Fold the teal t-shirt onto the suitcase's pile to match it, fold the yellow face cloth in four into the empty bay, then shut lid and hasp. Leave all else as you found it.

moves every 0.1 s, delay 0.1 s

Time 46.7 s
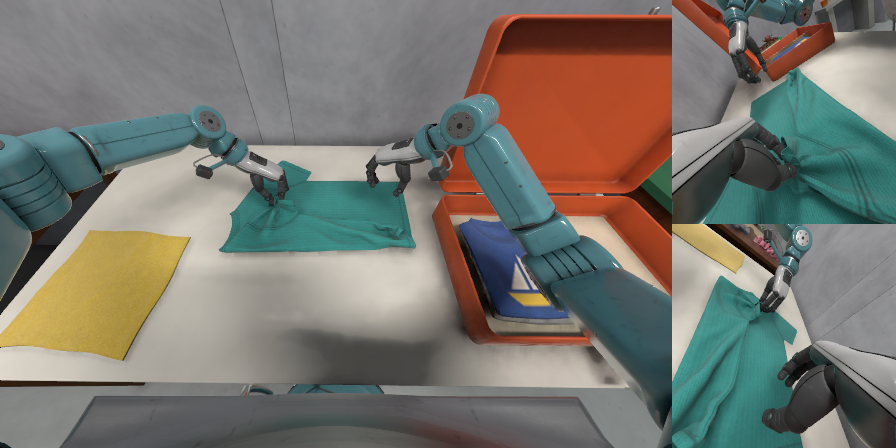C555 R531597347500600500419500558045t514517624i522577626m504577625e590580284 L460613350500598482401497483000t517457623i521442626m503451622e408546296 E500554

L499502509493500500500
L499502507495500500500
hold
hold
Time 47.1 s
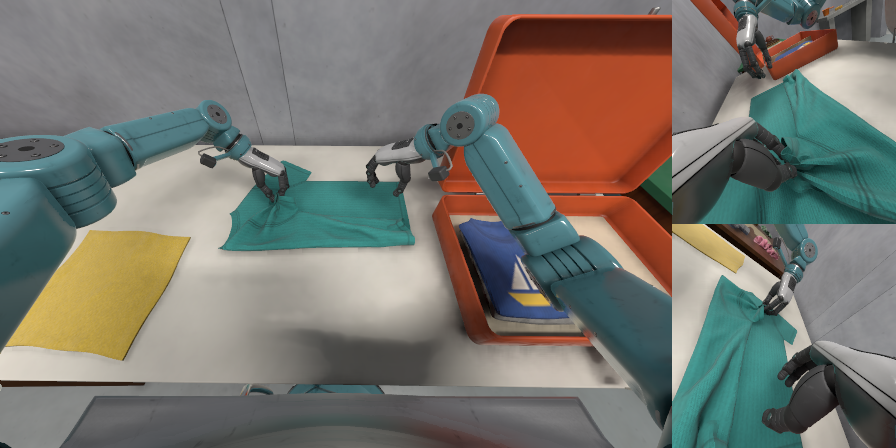C555 R531597347500600500419500558045t514517624i522577626m504577625e590580283 L460614353500597475401496484000t517457623i521442626m503451622e415548299 E500554

hold
L500500501499500500500
L500500501
hold
hold
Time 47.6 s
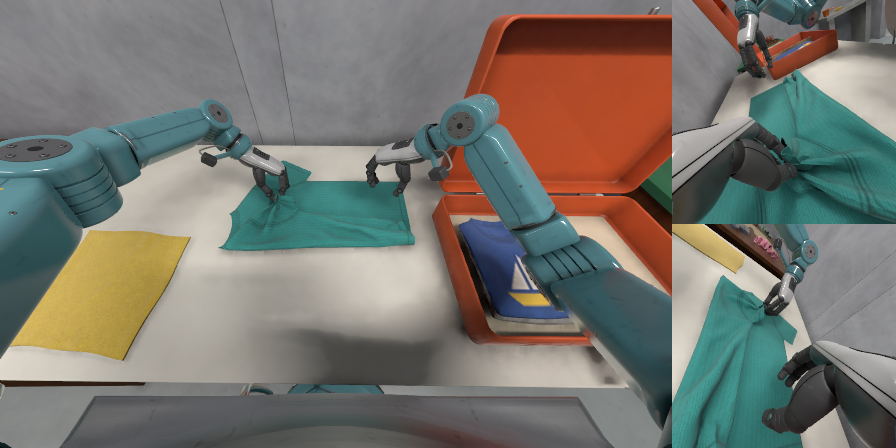C555 R531597347500600500419500558045t514517624i522577626m504577625e590580283 L460614353500597474401495484000t517457623i521442626m503451622e417548300 E500554

L500500498
L500500496
L500500494
L500501493499500500500
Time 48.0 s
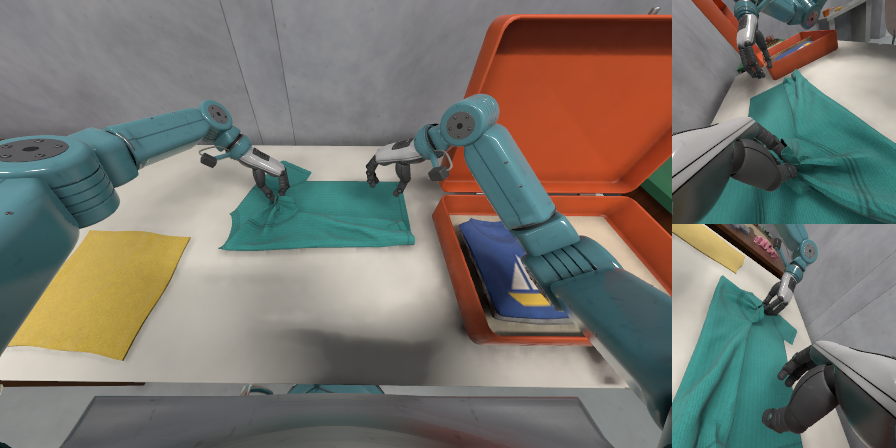C555 R531597347500600500419500558045t514517624i522577626m504577625e590580283 L460614352500597474401495484000t517457623i521442626m503451622e415548299 E500554

L501501492e492496498
L501501491499500500500e491495498
L501500490499500500500
L500501489498500500500
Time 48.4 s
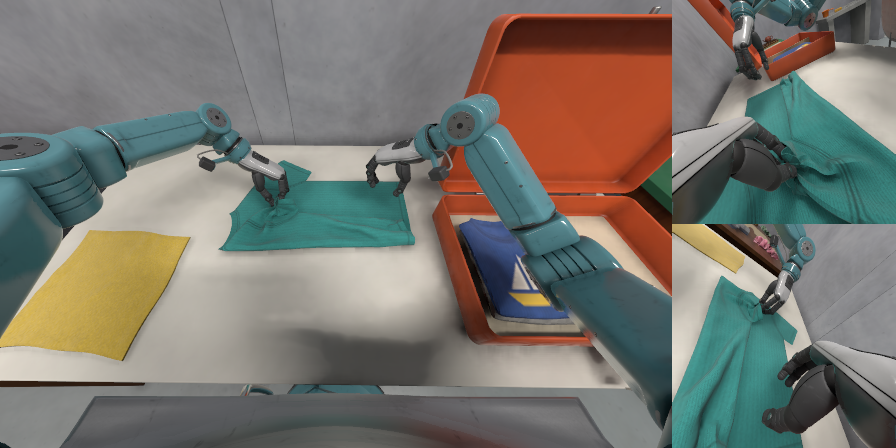C555 R531597347500600500419500558045t514517624i522577626m504577625e590580283 L460614348500596473401495484000t517457623i521442626m503451622e411546297 E500554

L500501489
L501501490
L501501491499500500500
L501501491
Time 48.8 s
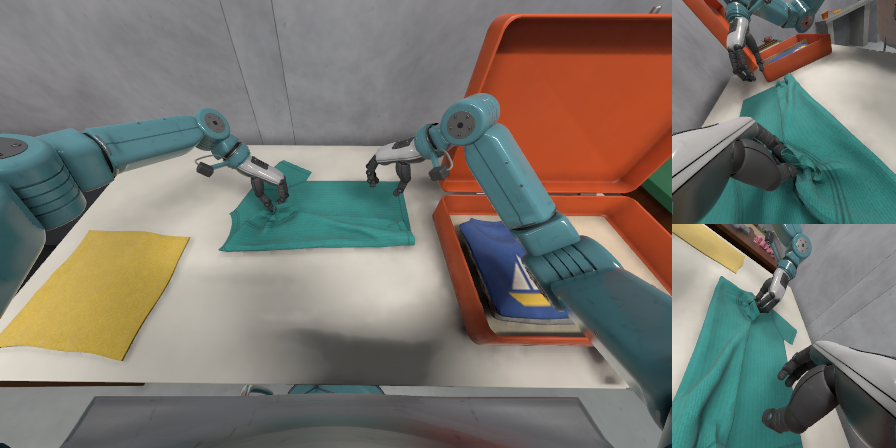C555 R531597347500600500419500558045t514517624i522577626m504577625e590580283 L460614344499596471401495484000t517457623i521442626m503451622e407546296 E500554

L500501491498500500500
L500501492
L500501494
L500501495
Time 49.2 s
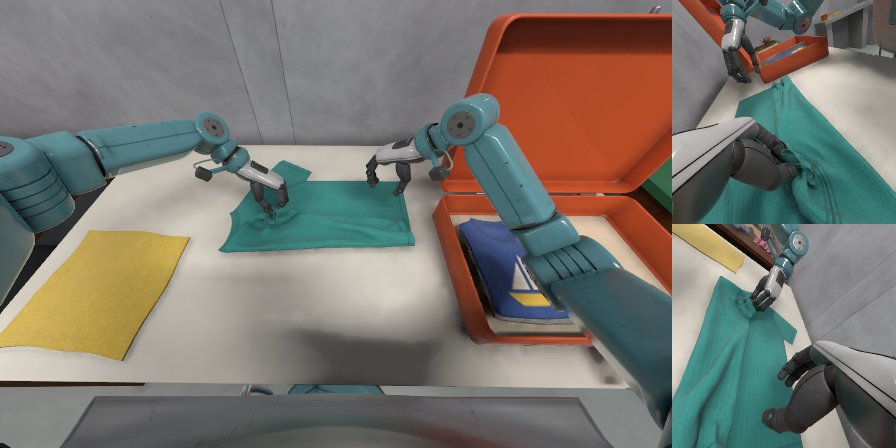C555 R531597347500600500419500558045t514517624i522577626m504577625e590580284 L460614340499595470401494484000t517457623i521442626m503451622e405546295 E500554

L500500497
hold
hold
hold
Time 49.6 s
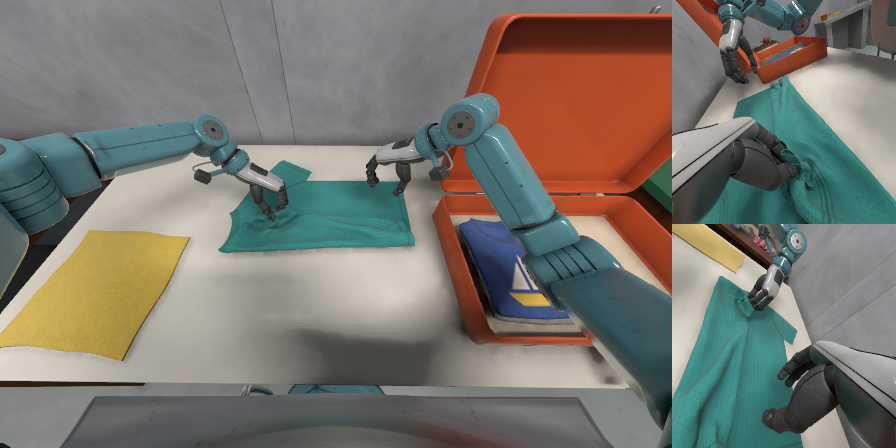C555 R531597347500600500419500558045t514517624i522577626m504577625e590580283 L460615339499595469401494484000t517457623i521442626m503451622e404546294 E500554

hold
L500500502
L500500505499500500500
L500500507
L500501508499500500500
L500501510
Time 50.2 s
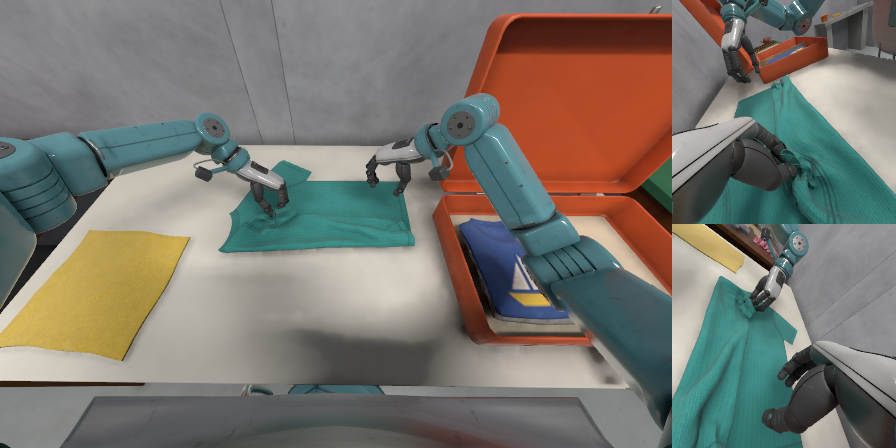C555 R531597347500600500419500558045t514517624i522577626m504577625e590580283 L460614341500595469401494484000t517457623i521442626m503451622e406546295 E500554

L500501511499500500500
L500500511
L499500511499500500500
L499500510
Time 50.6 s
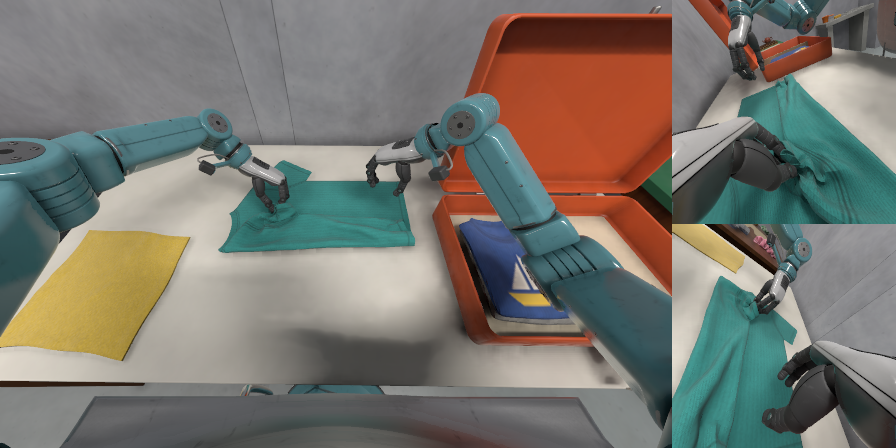C555 R531597347500600500419500558045t514517624i522577626m504577625e590580284 L460615346500594467401494484000t517457623i521442626m503451622e413548298 E500554

L500501509499500500500
L500500507
L500500506t504464478
Lt502473486i498525489m502504498
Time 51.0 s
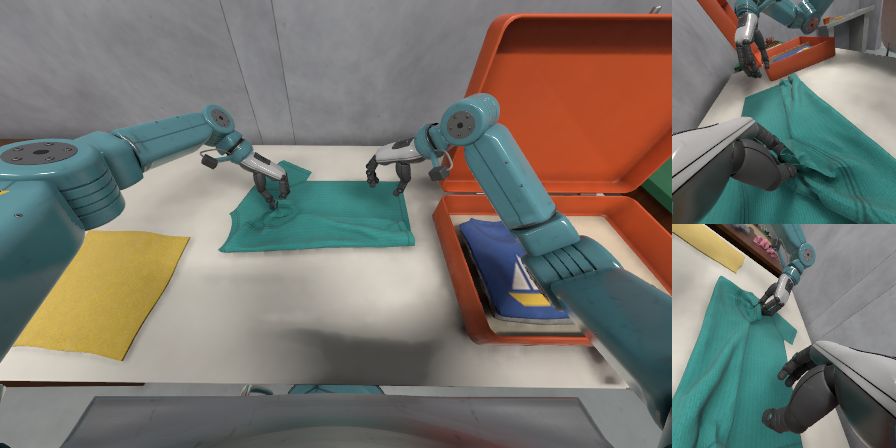C555 R531597347500600500419500558045t514517624i522577626m504577625e590580283 L460615349500594466401494484000t517457623i521442626m503451622e417550300 E500554

Lt500492497i499511496m501497501
Lt498506501i500501499m501492503
Lt498508501i499500499m501491503
Lt498507501m501492502
